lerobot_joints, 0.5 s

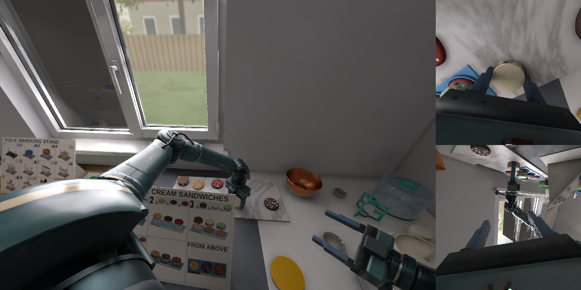R joints 59 47 -84 97 -15 27 58, 477 -26 211, 19 97 -16, -94 14 -30, 80. L joints 82 39 -117 72 -86 58 23, 523 284 28, 0 0 -100, -18 -98 0, 63. Torso joints 465. Base. Head 39 30. Camera 100 57 618, 67 54 -50, 63 -78 0
{"right_j1.pos": 58.6, "right_j2.pos": 47.2, "right_j3.pos": -84.0, "right_j4.pos": 97.1, "right_j5.pos": -15.3, "right_j6.pos": 27.0, "right_j7.pos": 58.4, "right_grip.pos": 73, "left_j1.pos": 81.9, "left_j2.pos": 38.7, "left_j3.pos": -116.8, "left_j4.pos": 72.0, "left_j5.pos": -86.4, "left_j6.pos": 57.6, "left_j7.pos": 23.5, "left_grip.pos": 57, "t1.pos": 464.7, "forward.pos": 0.0, "left.pos": 0.0, "turn_left.pos": 0.0, "pan.pos": 39.0, "tilt.pos": 29.9}

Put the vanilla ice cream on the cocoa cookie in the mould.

{"right_j1.pos": 58.5, "right_j2.pos": 47.0, "right_j3.pos": -83.9, "right_j4.pos": 96.8, "right_j5.pos": -15.3, "right_j6.pos": 27.1, "right_j7.pos": 58.3, "right_grip.pos": 73, "left_j1.pos": 83.5, "left_j2.pos": 39.9, "left_j3.pos": -116.6, "left_j4.pos": 74.0, "left_j5.pos": -86.5, "left_j6.pos": 58.8, "left_j7.pos": 24.1, "left_grip.pos": 54, "t1.pos": 464.7, "forward.pos": 0.0, "left.pos": 0.0, "turn_left.pos": 0.0, "pan.pos": 38.9, "tilt.pos": 29.9}
